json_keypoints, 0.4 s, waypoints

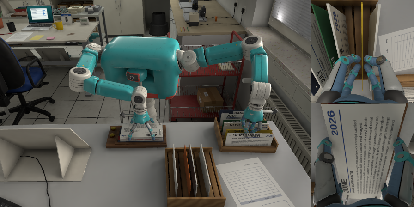R 377 72 790, 4 1 -100, -83 56 -3, 126, tips 0 -81 118, 82 0 117, 0 81 117, -83 0 116. L 358 581 858, 1 0 -100, 60 80 0, 15, tips 0 15 123, 14 0 123, 0 -14 123, -14 0 123. Base. Camera 1230 325 1583, -80 -17 -57, -19 98 -2
{"right": {"points": [372.9, 71.7, 910.4, 437.6, 31.5, 792.4, 316.5, 113.2, 788.5], "thumb": [0.0, -81.4, 117.8], "index": [82.2, 0.0, 116.8], "middle": [0.0, 81.1, 117.4], "ring": [-83.0, 0.0, 116.1]}, "left": {"points": [357.0, 581.7, 977.7, 368.8, 595.6, 857.8, 347.4, 567.3, 857.6], "thumb": [0.0, 14.7, 123.2], "index": [14.2, 0.0, 122.7], "middle": [0.0, -14.2, 122.9], "ring": [-14.3, 0.0, 123.1]}, "base": [0.0, 0.0, 0.000]}

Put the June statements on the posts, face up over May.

{"right": {"points": [373.2, 71.7, 914.8, 438.0, 31.5, 796.8, 317.0, 113.2, 792.9], "thumb": [0.0, -83.8, 115.5], "index": [84.9, 0.0, 114.5], "middle": [0.0, 83.6, 115.2], "ring": [-85.8, 0.0, 113.8]}, "left": {"points": [357.0, 581.8, 977.8, 364.6, 590.0, 857.8, 351.7, 573.0, 857.7], "thumb": [0.0, 6.3, 123.4], "index": [8.1, 0.0, 122.9], "middle": [0.0, -7.0, 123.1], "ring": [-5.6, 0.0, 123.4]}}
